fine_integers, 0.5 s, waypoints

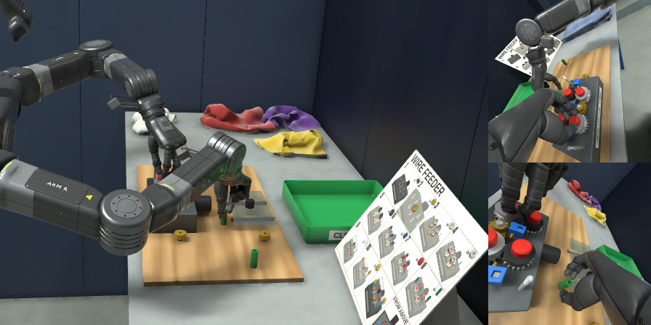R 603 -26 47, 0 0 -100, 39 92 0, 28, tips 15 25 124, 24 69 125, 6 69 125, -10 40 66, -22 40 59. L 459 73 107, 0 0 -100, -60 80 0, 12, tips 14 -34 123, 25 -60 126, 6 -61 125, -9 -41 57, -21 -41 52. Base. Camera 340 -1445 762, 19 91 -38, 98 -18 8
60311,-2637,4714,-6294,-30743,-4,2833,1507,2520,12412,2382,6855,12519,624,6851,12510,-971,3999,6590,-2164,3954,5911,45904,7265,10661,9982,-29782,-69,1154,1365,-3382,12343,2516,-6008,12595,592,-6062,12502,-948,-4070,5741,-2140,-4053,5179,0,0,0

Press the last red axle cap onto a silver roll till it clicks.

60329,-2645,4859,-6307,-30757,15,2826,1521,2486,12389,2382,6808,12518,624,6788,12513,-975,4026,6597,-2133,3960,5880,45907,7229,10598,9985,-29791,6,20,1575,-4341,12061,2305,-5278,12354,555,-5585,12303,-1028,-4246,5807,-2125,-4087,5267,12,3,4
